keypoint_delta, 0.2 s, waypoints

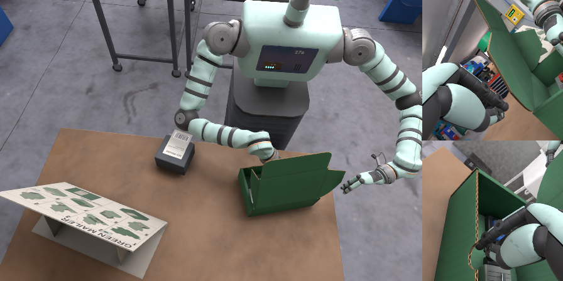R 294 961 444, 5 100 -2, 94 -5 -34, 0, tips 12 44 100, 22 41 105, 3 40 104. L 488 879 352, -59 78 -22, 72 63 28, 0, tips 10 -37 102, 19 -40 105, 3 -43 106. Base. Camera 1023, 4 86 52, 100 -4 0

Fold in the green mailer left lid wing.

R522531494472497507482501507t496496501i499500500m500501501 L512490542509502488510503485t501499500i500501500m500501500 B500500500
